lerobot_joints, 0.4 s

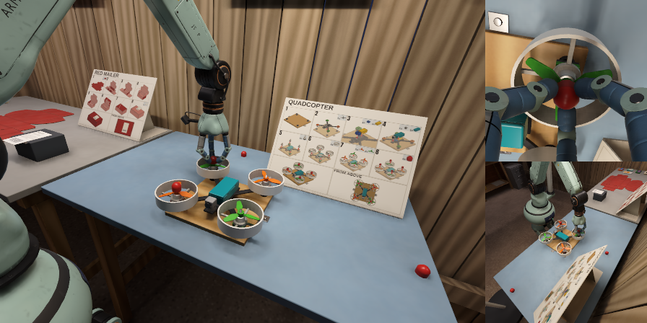R joints 11 24 105 3 42 8, 454 -96 91, 1 0 -100, 93 -36 1, 18, tips 0 -16 146, 15 8 146, -15 9 146. Torso joints 218. Base. Camera -109 -419 406, 83 33 -45, 40 -92 7
{"j1.pos": 11.4, "j2.pos": 23.5, "j3.pos": 104.6, "j4.pos": 2.7, "j5.pos": 41.6, "j6.pos": 7.7, "grip.pos": 12, "thumb_x.pos": 0.0, "thumb_y.pos": -16.5, "thumb_z.pos": 145.6, "index_x.pos": 14.6, "index_y.pos": 8.4, "index_z.pos": 145.7, "middle_x.pos": -14.6, "middle_y.pos": 9.2, "middle_z.pos": 145.9, "t1.pos": 218.4, "forward.pos": 0.0, "left.pos": 0.0, "turn_left.pos": 0.0}

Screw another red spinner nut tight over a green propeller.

{"j1.pos": 11.3, "j2.pos": 23.6, "j3.pos": 104.8, "j4.pos": 2.7, "j5.pos": 41.5, "j6.pos": 55.6, "grip.pos": 2, "thumb_x.pos": 0.0, "thumb_y.pos": -1.3, "thumb_z.pos": 137.8, "index_x.pos": -5.3, "index_y.pos": -2.0, "index_z.pos": 133.7, "middle_x.pos": 5.4, "middle_y.pos": -3.8, "middle_z.pos": 133.0, "t1.pos": 218.4, "forward.pos": -0.1, "left.pos": -0.2, "turn_left.pos": 0.0}
